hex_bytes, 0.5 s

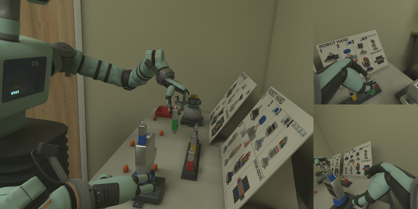R -45 259 409, 9 38 92, 99 -8 -7, 63, tips 12 1 104, 18 77 105, 3 77 105. L 68 212 723, -12 84 -53, -97 0 23, 7, tips 13 -25 104, 13 -51 105, 5 -37 54. Base. Camera 411, 1 26 97, 100 -4 0

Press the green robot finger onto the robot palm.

7FE7FE7FD80080080035A800800800800800800800800800D788BE90B8087F47E1FFF800800800800800800800800800800800800
